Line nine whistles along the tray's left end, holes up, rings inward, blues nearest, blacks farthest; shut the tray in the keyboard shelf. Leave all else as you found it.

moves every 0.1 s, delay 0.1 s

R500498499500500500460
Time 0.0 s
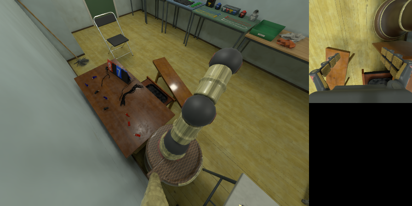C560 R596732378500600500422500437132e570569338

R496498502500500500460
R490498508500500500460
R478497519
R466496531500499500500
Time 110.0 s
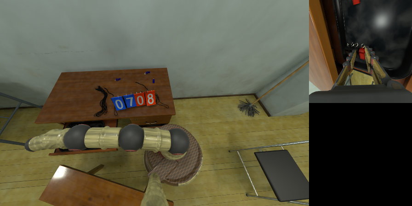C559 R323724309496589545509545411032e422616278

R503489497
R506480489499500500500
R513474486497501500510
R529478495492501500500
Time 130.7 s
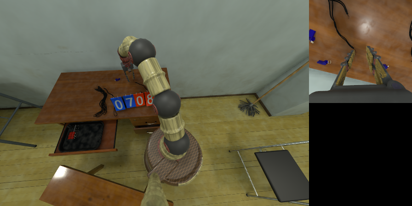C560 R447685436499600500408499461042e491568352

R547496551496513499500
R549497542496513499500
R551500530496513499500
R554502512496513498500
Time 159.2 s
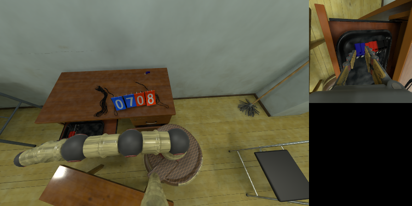C559 R322723289497589545493455589032e422620267

R510468492497508504500
R519461509493521509500
R530461530489534513500
R536461545486542515500
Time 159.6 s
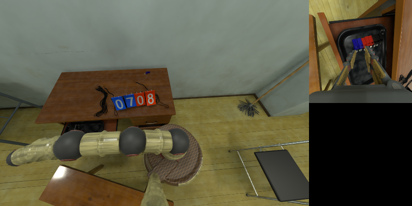C559 R329710293497592538521463590032e427600272

R537462547485545515500
R538465548487546513500
R539469548489547511500
R541476549491548509500
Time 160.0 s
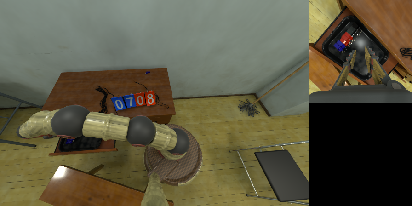C559 R343697311497597522576488563032e438579286

R541480551492549508500
R543486553494549507500
R544489554496549507500
R546493554497549506500
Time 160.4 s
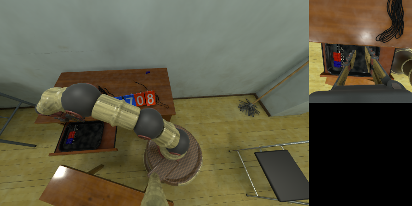C559 R359691332498599514600502501032e449568298

R545494555498549506500
R545495555498549505500
R545495554498549505500
R545495554498550505500
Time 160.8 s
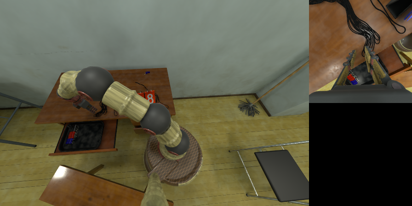C559 R377689354499599511578508437032e458563309

R546495554499550504500
R545495555499550504500
R545495555499549504500
R545495554499549504500
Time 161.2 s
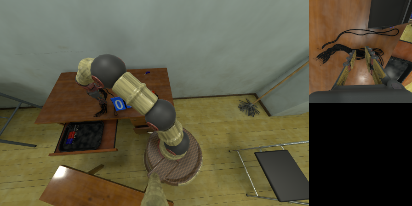C559 R392688373499600509527509404032e465561317

R545495554498549503500
R545496554498550503500
R545496555499550503500
R545495554499550502500
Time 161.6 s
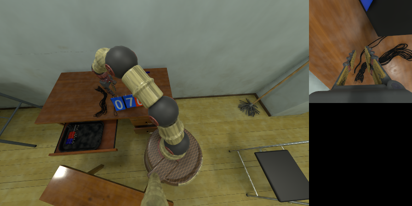C560 R409687395499600506459505409032e473561328

R545494554499549502500
R545495554499549502500
R545496554499550502500
R545495555499550501500
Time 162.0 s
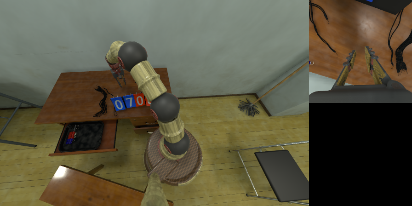C560 R427686417499600504410501456032e481564339

R545496555499550501500
R545496554499549501500
R546497553499549500500
R547497552499550500500
